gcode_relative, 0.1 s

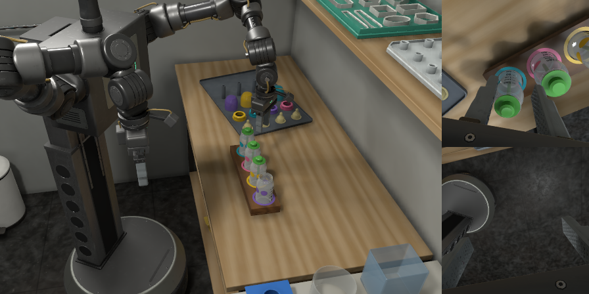R 394 -361 1179, 0 1 -100, 53 -85 0, 110. L 552 200 973, 0 0 -100, -19 -98 0, 42. Base. Camera 854 -1061 1855, -27 75 -61, 94 35 1

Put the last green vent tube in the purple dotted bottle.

T2 G91 G1 X-4.8 Y23.6 Z-0.7 A0.0 B0.0 C0.2 S41.9
